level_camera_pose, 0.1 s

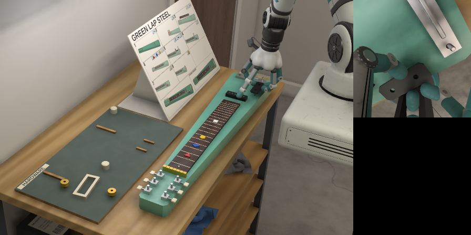R 318 918 1639, -8 100 3, 89 9 -44, 26, tips 0 -24 133, 111 -36 130, 11 16 132, -11 16 132, -108 -35 134. Base. Camera 976, 2 54 84, 100 -4 0
R580729660492600503589509456026t500500500i500500500m500500500r500500500l500500500 B500500500

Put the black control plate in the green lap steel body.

R580730660492600503589509456011t500504497m499496498r501497498l498499498
